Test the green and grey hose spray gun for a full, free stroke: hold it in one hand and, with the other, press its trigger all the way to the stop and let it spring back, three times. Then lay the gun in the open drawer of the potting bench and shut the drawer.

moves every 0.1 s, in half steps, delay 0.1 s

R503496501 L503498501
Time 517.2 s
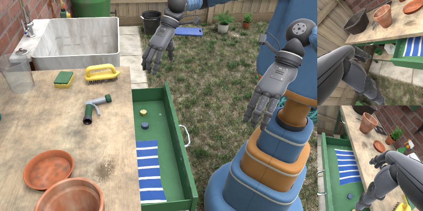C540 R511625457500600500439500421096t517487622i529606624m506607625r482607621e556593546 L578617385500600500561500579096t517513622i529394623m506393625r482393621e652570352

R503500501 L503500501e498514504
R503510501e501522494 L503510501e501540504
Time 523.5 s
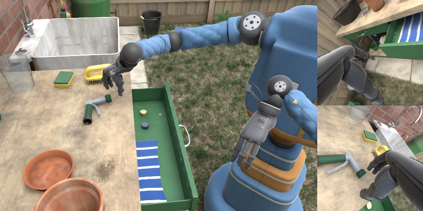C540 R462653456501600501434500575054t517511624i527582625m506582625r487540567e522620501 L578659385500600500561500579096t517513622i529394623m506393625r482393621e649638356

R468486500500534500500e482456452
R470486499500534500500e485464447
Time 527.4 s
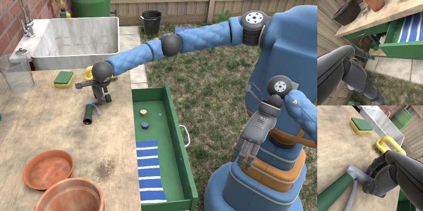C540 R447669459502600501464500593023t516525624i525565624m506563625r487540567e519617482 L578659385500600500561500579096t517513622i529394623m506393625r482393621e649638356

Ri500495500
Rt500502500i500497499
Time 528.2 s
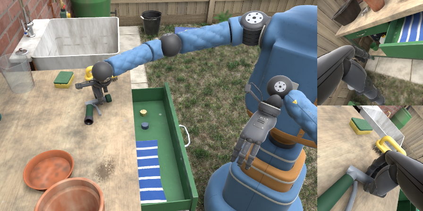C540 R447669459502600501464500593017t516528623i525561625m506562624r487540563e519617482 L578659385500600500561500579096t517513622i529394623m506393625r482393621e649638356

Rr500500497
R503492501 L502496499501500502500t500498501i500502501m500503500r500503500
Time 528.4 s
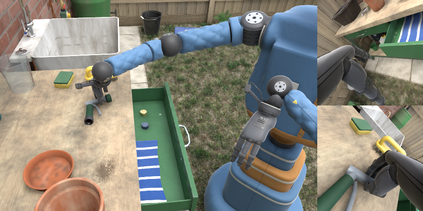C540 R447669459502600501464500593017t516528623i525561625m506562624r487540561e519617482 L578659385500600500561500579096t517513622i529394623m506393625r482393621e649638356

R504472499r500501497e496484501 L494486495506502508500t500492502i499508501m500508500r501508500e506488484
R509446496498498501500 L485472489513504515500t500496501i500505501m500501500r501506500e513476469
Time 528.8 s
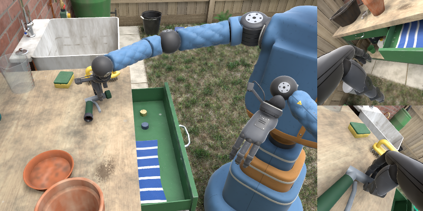C540 R448662458502600500462501593017t516528623i525561625m506562624r487541558e519614484 L574656384492599507563499578092t517507623i528400625m506397625r483400621e650636353

R547438455480486489500 L469456480524506527500i500504500m500504500r500504500e530470462
R554456448477484487500 L469456480524506527500i500499498m500503499e529490475
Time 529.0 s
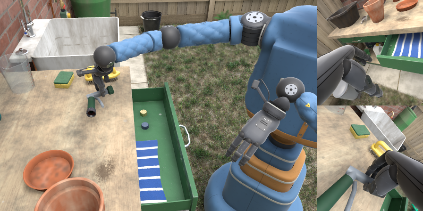C540 R452654454505600494459508591017t516528623i525561625m506562624r487542557e518611487 L570651382482597516565499576079t517499625i528405626m506402625r483402621e653632348

R559468445475484485500 L468458481525506529500t500499500i500499500m500502500
R559470445475482485500 L468456481525506529500t500482501i499508501m500507500
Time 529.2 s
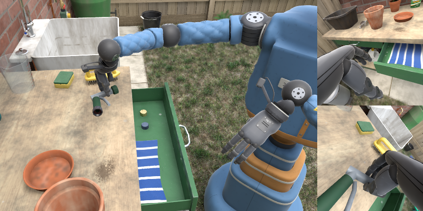C540 R460650446512598483452521586017t516528623i525561625m506562624r487542557e518610490 L565645380471591528567499574081t517501624i528404625m506403624r483404621e658631345

R560470442474482487500e500496507 L469456480524506527500t500501500i500501500m500501500
R558470443474482487500e500490507 L469458480524506527500i500499499
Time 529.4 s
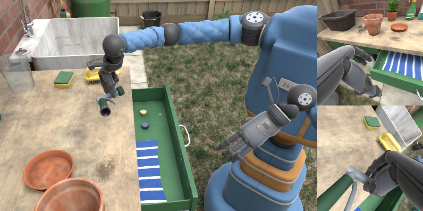C540 R465647441517596478449528581017t516528623i525561625m506562624r487542557e518610491 L562641378464586535569499573070t517493625i528408626m506406625r483404621e659632344

R559472445475482485500e499482506 L468458481525506529500
R560472442475482485500e499484503 L468458481525506529500
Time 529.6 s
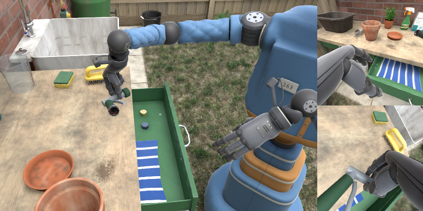C540 R471644434524592470445538574017t516528623i525561625m506562624r487542557e518609492 L558637376457579544571500571078t517499624i528406625m506405625r483404621e661634344

R558472443474482487500e499498496 L466460479524506527500
R558472443474482487500e500506493 L466460479522506529500
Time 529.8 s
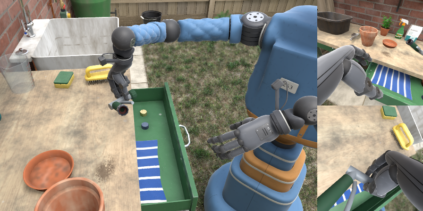C540 R478642427531588464442548566017t516528623i525561625m506562624r487542557e518607493 L553632374450569552573501569081t517502624i528404625m506404624r483404621e662636345

R558472443475482485500 L466458482523506530500
R560470442475482485500 L466460482525506529500
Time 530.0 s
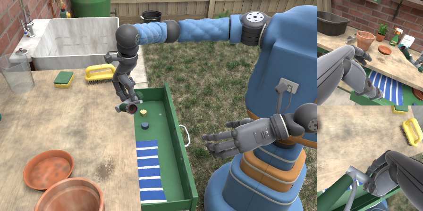C540 R484639421538582458441557557017t516528623i525561625m506562624r487542557e518608493 L549627372444558559574503567081t517502624i528404625m506404624r483404621e662637345

R560472442474482487500 L466458482525506529500
R558474443474482487500 L467458484524506527500
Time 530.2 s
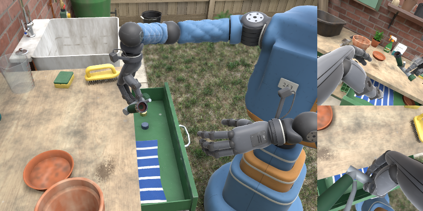C540 R493635412547574452440567545017t516528623i525561625m506562624r487542557e518609491 L543621370440543567576505565081t517502624i528404625m506404624r483404621e661639348

R558472443475482485500 L465460485524506527500
R559472440475482485500 L464460483524506527500
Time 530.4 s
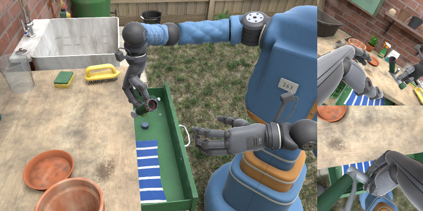C540 R497633407553568450441572537017t516528623i525561625m506562624r487542557e518610490 L540617369438533571577506564081t517502624i528404625m506404624r483404621e659640349

R557474441475482485500 L466460482525506529500
R555476445477482487500 L467462484524506527500
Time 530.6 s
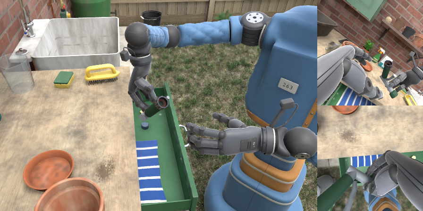C540 R504630401560561448443578526017t516528623i525561625m506562624r487542557e518611487 L536613367437520575578509562081t517502624i528404625m506404624r483404621e656640351

R544478455479486490500 L472468488520504522500
R533482467485490493500 L480474492514502517500e472492519
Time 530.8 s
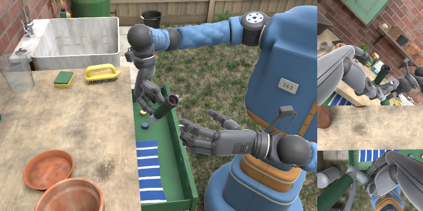C540 R510627393567552447446583513017t516528623i525561625m506562624r487542557e519613483 L531608364438504578578511561081t517502624i528404625m506404624r483404621e651640355

R520488484492496496500 L493486497e486490507
L502492499502500503500e494494502
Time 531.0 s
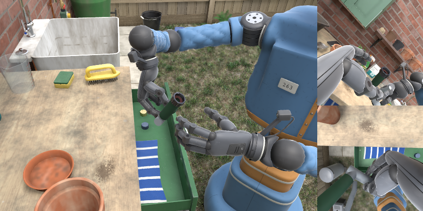C540 R512626391569549447447584510017t516528623i525561625m506562624r487542557e519613482 L529606364438500579578512561081t517502624i528404625m506404624r483404621e650639356

hold
hold
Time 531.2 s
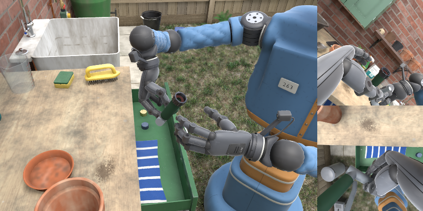C540 R513626391569549446448585509017t516528623i525561625m506562624r487542557e519614482 L529606364438499579578512561081t517502624i528404625m506404624r483404621e649639356

hold
hold
L507494503
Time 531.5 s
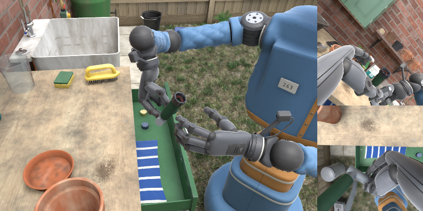C540 R513626391569549446448585509017t516528623i525561625m506562624r487542557e519614482 L529606364438499579578512561081t517502624i528404625m506404624r483404621e649639356

L509492503
hold
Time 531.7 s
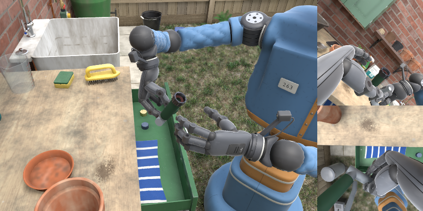C540 R513626391569549446448585510017t516528623i525561625m506562624r487542557e519614482 L530606364438499579578512561081t517502624i528404625m506404624r483404621e650639355

Rt507538483r500501500
hold
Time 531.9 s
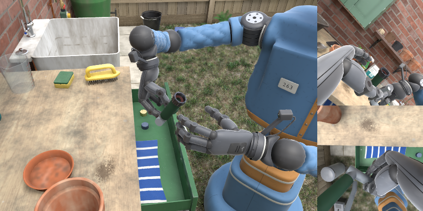C540 R513626391569549446448585510017t516528623i525561625m506562624r487542557e519614482 L530606364438499579578512561081t517502624i528404625m506404624r483404621e650639355

hold
L485496525498500501500i500501500m500501500r500503500e487486502
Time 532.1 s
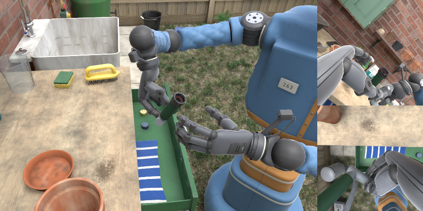C540 R513626391569549446448585510017t517528623i525561625m506562624r486543556e519614482 L530606364438499579578512561081t517502624i528404625m506404624r483404621e650639355

L470498548497500502500t500493501i500505501m500503500e477472501
L460496559t500499500i500502500m500502500r500502500e470466506
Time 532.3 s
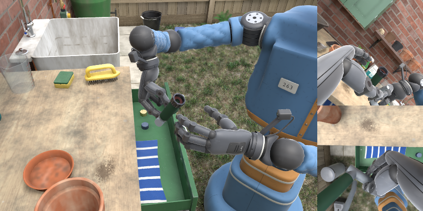C540 R513626391569549446448585510017t517528623i525561625m506561624r486543557e519614482 L527606368438500579578513561081t517502624i528405625m506405624r483405621e648636355

L459496557t500494500i500504500m500502500e466464511
L466496553t500487500i499508500m500504500e469468514
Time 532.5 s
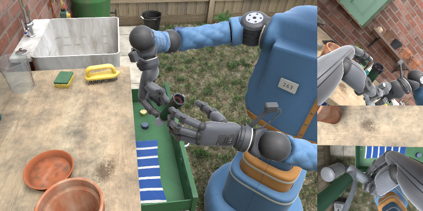C540 R513626391569549446448585510017t517528623i525561625m506561624r486543557e519614482 L524606372438500579578514561075t517499624i528407625m506406624r483406621e646634356

L475498541t500499500i500501500m500501500e473474514
L487498523t500505499i500497500m500499500
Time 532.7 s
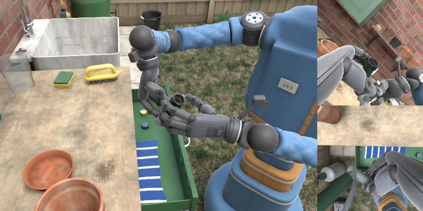C540 R512626391569549446448585510017t517528623i525561625m506561624r486543557e519614482 L519606378438500579578514561070t517495624i528410625m506407624r483406621e643630357

L500496507
hold
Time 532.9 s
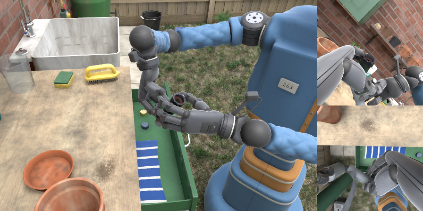C540 R513626391569549446448585510017t517528623i525561625m506561624r486543557e519614482 L517606381438500579578514561070t517495624i528410625m506408624r483406621e641628358

hold
Lt500496500i500502500m500503500r500503500
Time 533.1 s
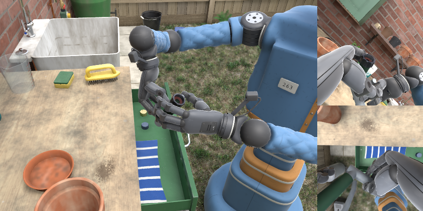C540 R513626391569549446448585510017t517528623i525561625m506561624r486543557e519614482 L517606381438500579578514561077t517500623i528407625m506407624r483406621e641628358

Lt500490500i499508500m500509500r501508500
Lt500486500i499511500m500512500r501512500
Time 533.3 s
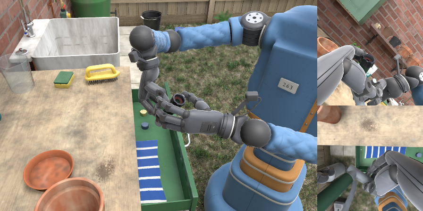C540 R513626391569549446448585510017t517528623i525561625m506561624r486543557e519614482 L517606381438500579578514561074t517498623i528408625m506408624r483408621e641628358

Lt500487500i499511500m500512500r501512500
Lt500488500i499511500m500512500r501512500
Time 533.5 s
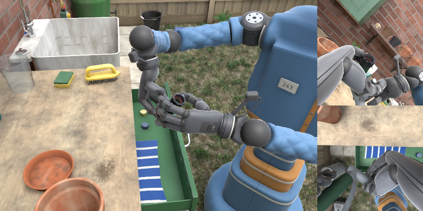C540 R513626391569549446448585510017t517528623i525561625m506561624r486543557e519614482 L517606381438500579578514561057t517490623i527416625m506416624r484416621e641628358

Lt500490500i499511500m500512500r501512500
Lt500503500m500512500r500499500
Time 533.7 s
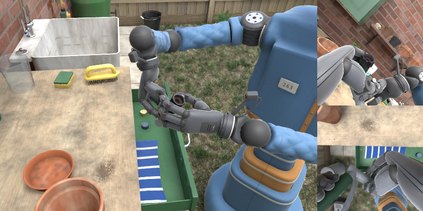C540 R513626391569549446448585510017t517528623i525561625m506561624r486543557e519614482 L517606381438500579578514561046t517485623i526422625m506423625r485421621e641628358

Li500498500m500512500
Lt501494499i500504499m500500499r500502499
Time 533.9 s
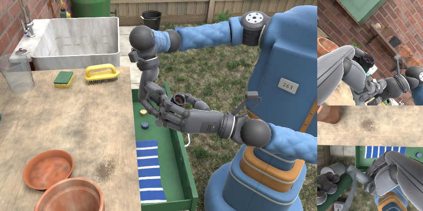C540 R513626391569549446448585510017t517528623i525561625m506561624r486543557e519614482 L517606381438500579578514561043t516487624i526426625m506430625r485421621e641628358

Lt502475496i499511497m500501498
L504496502t503462490i498521495m500504497r500505499
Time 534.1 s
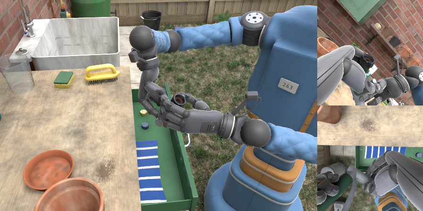C540 R513626391569549446448585509017t517528623i525561625m506561624r486543557e519614482 L517606381438500579578514561041t517486623i526425625m506432624r485421621e641628358

Lt503461488i498521495m500508497r500506499
Lt503466489i498520495m500512497r501508499
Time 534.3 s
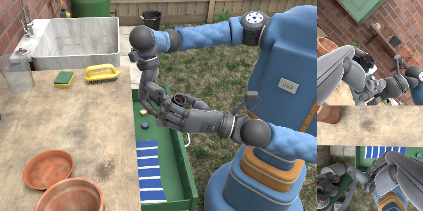C540 R512626391569549446448585509017t517528623i525561625m506561624r486543557e519614482 L517606381438500579578514561023t518473622i525433623m506433623r485422621e641628358

Lt502475491i499516496m500512497r501509499
Lt501479492i499514496m500511497r501509499
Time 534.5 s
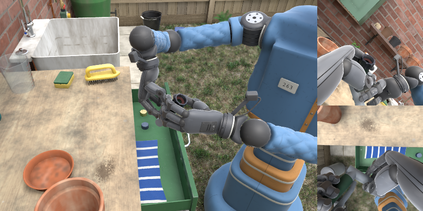C540 R513626391569549447447585509017t516528623i525561625m506561624r486543557e519614482 L517606381438500579578514561010t518465620i525439622m506438622r485425620e641628358

Lt501477491i499514496m500510497r501509499
Lt501475490i499514496m500510497
Lt501480493i499510498m500507498r500506499
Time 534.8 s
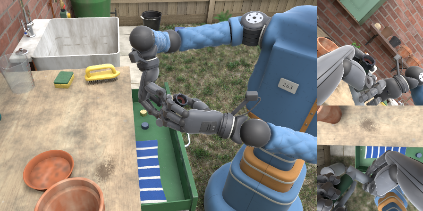C540 R513626391569549447447585509017t516528623i525561625m506562624r486543557e519614482 L517606381438500579578514561009t518467621i525441622m506441622r485427621e641628358

Lt500493498i500503499m500502499r500502500
Lt500500499i500499500m500498500r500499500
Lt500500499i500499499m500497499r500498500
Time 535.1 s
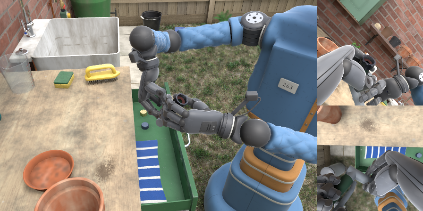C540 R513626391569549447447584509017t516528623i525561625m506562624r486543557e519614482 L517606381438500579578514561011t518468621i525441622m506441623r485427621e641628358

Lt500498499i500499499m500498499r500498500
Lt501494499i500501499m500498499r500498500
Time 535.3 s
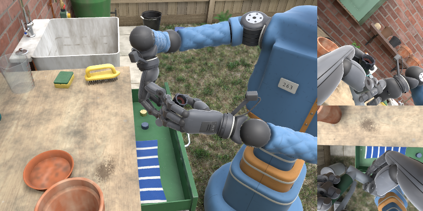C540 R513626391569549446447585509017t517528623i525561625m506561624r486543557e519614482 L517606381438500579578514561022t517476622i525437623m506439623r485424621e641628358

Lt501497499i500497500m500493500r500495500
Lt500505500i501487502m500485501r499490500
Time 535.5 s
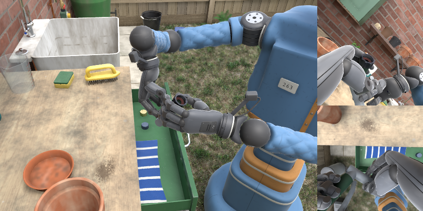C540 R513626391569549446447585509017t517527623i525561625m506561624r486543557e519614482 L517606381438500579578514561026t517478622i525435622m506437622r485423621e641628358

Rt505539483m500484492 Lt499514501i502478502m500476501r498483500
Lt499515501i502477501m500479501r499488500
